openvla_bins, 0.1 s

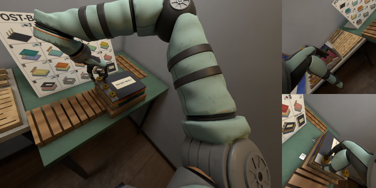R -176 -65 428, -23 69 69, 83 -24 51, 17, tips 12 18 104, 12 60 106, 5 36 62. L -414 113 8, -22 69 69, 66 63 -41, 81, tips 13 10 103, 18 -89 104, 3 -90 105. Base. Head -44 32. Camera 409, 22 -69 -69

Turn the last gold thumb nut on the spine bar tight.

128 128 129 138 97 98 54 128 128 128 128 128 128 128 128 128 128 128 128 128 128 128 255 128 128 128 128 128 128 128 128 128 128 128 128 128 128
